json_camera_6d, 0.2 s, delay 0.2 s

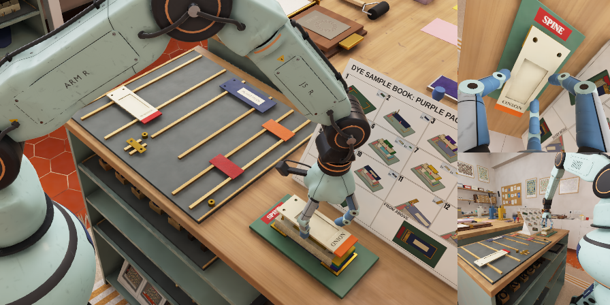R 185 130 1037, -2 72 69, 71 -48 52, 64, tips 0 -51 147, 30 18 146, -29 18 147. Base. Camera 880, 3 -72 -70
{"arm": {"position": [0.185, 0.130, 1.037], "rotation": [-0.706, -0.504, 0.497, 0.707, -0.478, 0.520], "gripper": 0.064, "thumb": [0.000, -0.051, 0.147], "index": [0.030, 0.018, 0.146], "middle": [-0.029, 0.018, 0.147]}, "base": [0.000, 0.000, 0.000]}

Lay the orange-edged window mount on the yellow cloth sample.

{"arm": {"position": [0.186, 0.133, 1.040], "rotation": [-0.706, -0.504, 0.497, 0.708, -0.479, 0.520], "gripper": 0.049, "thumb": [0.000, -0.039, 0.146], "index": [0.030, 0.011, 0.145], "middle": [-0.029, 0.011, 0.146]}, "base": [0.000, 0.000, 0.000]}
